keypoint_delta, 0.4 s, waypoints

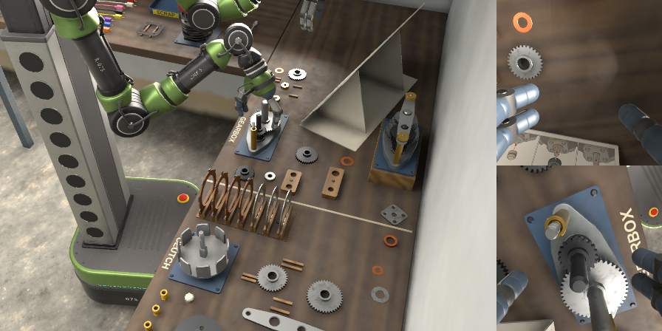R 19 941 1086, -3 100 0, -81 -3 58, 88, tips 0 -53 146, 12 52 147, -12 52 147. L 200 885 1494, 0 100 0, 50 0 87, 67, tips 0 43 145, 12 -42 147, -12 -42 147. Base. Camera 1863, -1 72 69, 100 1 0

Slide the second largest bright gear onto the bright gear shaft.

R508450472500500493498500506t500500500i500500500m500501500 L500500500502500504498500496t500501500i500500500m500500500 B500500500
